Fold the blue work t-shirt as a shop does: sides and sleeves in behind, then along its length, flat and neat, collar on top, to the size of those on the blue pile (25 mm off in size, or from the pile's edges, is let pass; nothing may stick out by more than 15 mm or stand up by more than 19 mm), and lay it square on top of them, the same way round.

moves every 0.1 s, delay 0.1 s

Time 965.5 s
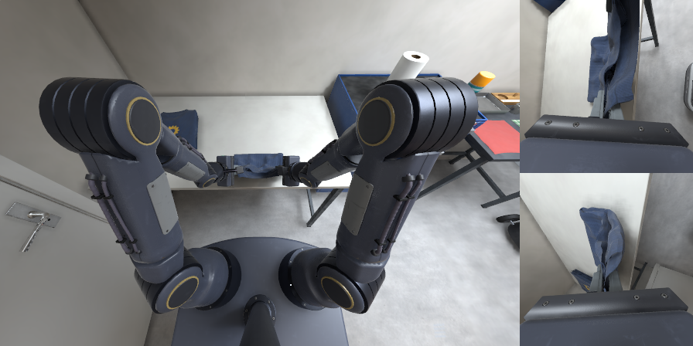C557 R519656354462575555500559419008e548540294 L479656354538575555501559419008e453540294 E500557

R500486502492500500500 L499484502493500500500e461498488
R500490501495500500500 L498488502495500501500e480499492
R502491502497500500500 L501491501e495498495
R500492501497500500500 L500491503497499500500e505497494
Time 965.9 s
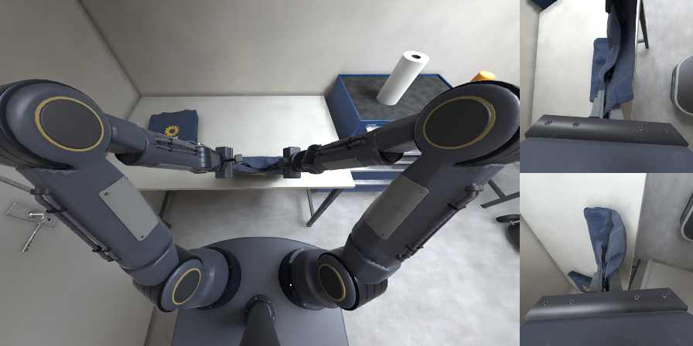C557 R519650355462580547500551414008e567540290 L478650355538580547500551414008e437538288 E500557

R500490501496500500500e542517503 L500491501496499500500e517495493
R500486502495500500500e538517501 L500488501494500500500e527493490
R500480503493500500500e533515499 L500482502493500500500e531492487
R498478503492500501500e523512499 L500479503492500500500
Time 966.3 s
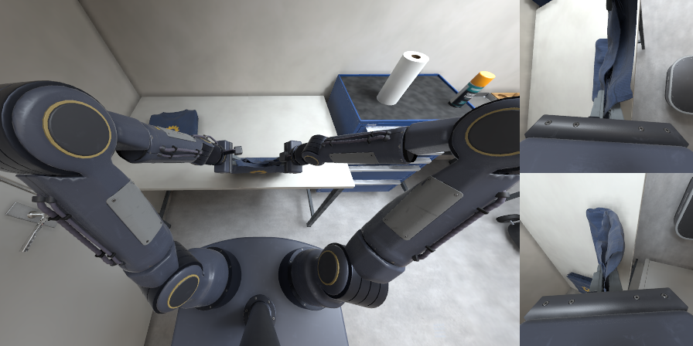C557 R520646356463583542500546411008e584546291 L478645356538582542500546411008e442536284 E500557

R498477503492499501500e515509500 L499478503492500500500
R498476504493499500500e510506501 L499477504492500500500
R499476505493500500500 L499477505492500500500
R499477505493500500500 L500477505492500500500
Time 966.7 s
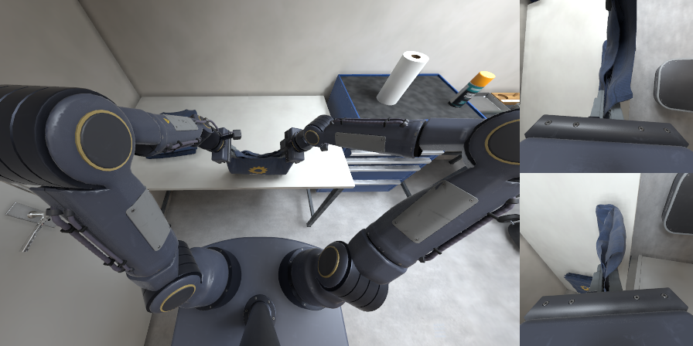C557 R519636358463587533501535406008e591550290 L478636358538587533500535406008e452534280 E500557

R499478504493500500500 L500478504493500500500
R499478504493500500500 L500479503493500500500
R499478504493500500500 L499479503493500500500
R499480504494500500500 L499480504494500500500
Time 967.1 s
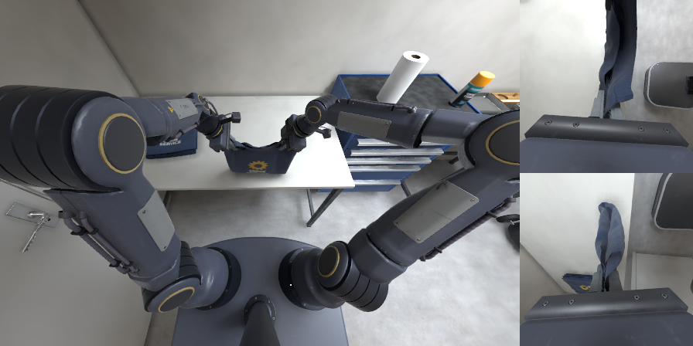C557 R519627361462590523500525403008e592551291 L478627360537590523500525403008e456534279 E500557

R500481503495500500500 L500481504495500500500
R500481502496500500500 L500481503496500500500
R500482502497500500500 L500481502497500500500
R499483503497500500500 L500483502497500500500
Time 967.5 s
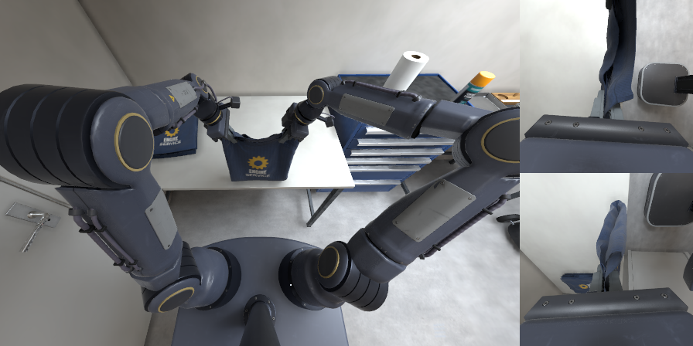C557 R519619362462591517500519402008e591551293 L478619362537591517500519402008e458535280 E500557

R499484503497500500500 L500484502
R499485502497500500500 L500485503498500499500
R500486501498500500500 L500485502497500499500
R500486501498500500500 L500486501
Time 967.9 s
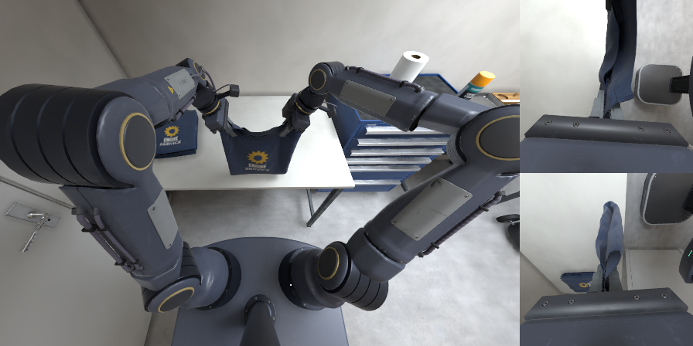C557 R519613364462592513500515401008e590551294 L478613364538592514501515401008e458535280 E500557

R500487502498500500500 L500488501498500500500
R499488501498500500500 L499489501498500500500
R499490501 L499490501498500500500
R500491501499500500500 L499490501
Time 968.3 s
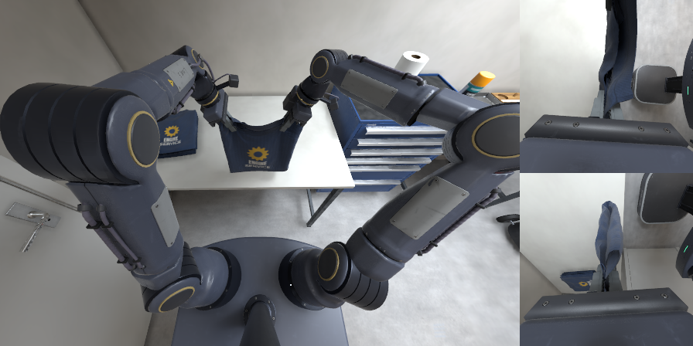C557 R519608365462592511500512401008e589551295 L478608364538592511501512401008e459535281 E500557

R500492500499500500500 L500492500499500500500
R500494500499500500500 L500494499
hold
hold
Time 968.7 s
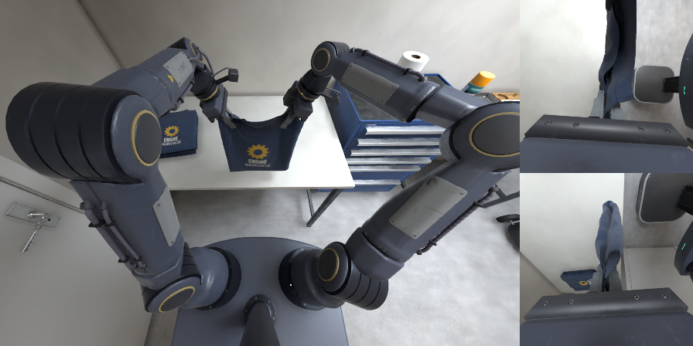C557 R519606365462592510501511401008e588551296 L478606365537592510501511401008e459535282 E500557

hold
hold
hold
hold
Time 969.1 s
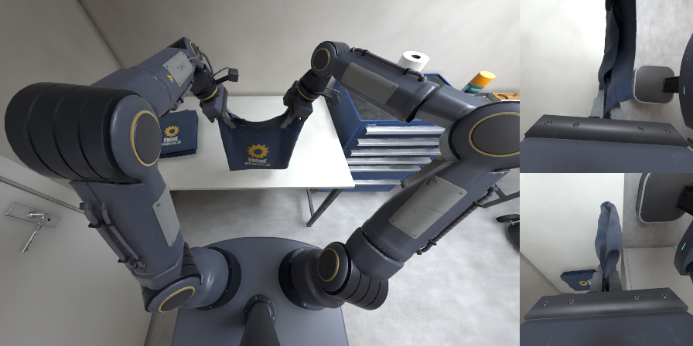C557 R519606365462592510501511401008e588551296 L478606365537592510500511401008e459535282 E500557

hold
hold
hold
hold
hold
